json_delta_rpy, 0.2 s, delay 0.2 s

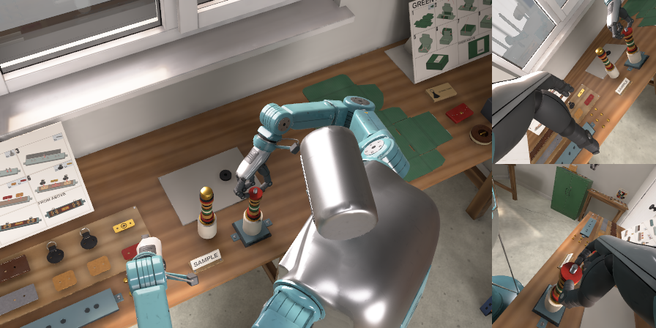R 352 -113 198, -32 16 -93, 46 89 0, 20, tips 17 22 107, 17 70 108, 6 44 66. L 382 271 355, 0 0 -100, -71 70 0, 96, tips 15 12 123, 21 -106 124, 4 -106 125. Base. Camera -52 675 1558, 29 -51 -81, -84 -54 4

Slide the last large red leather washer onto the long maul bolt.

{"right": {"position": {"x": 5.2, "y": -2.5, "z": 0.3}, "grip": 0.20, "thumb": {"thumb_x": 0.1, "thumb_y": -2.0, "thumb_z": 1.0}, "index": {"index_x": -0.6, "index_y": 4.1, "index_z": 1.2}}}
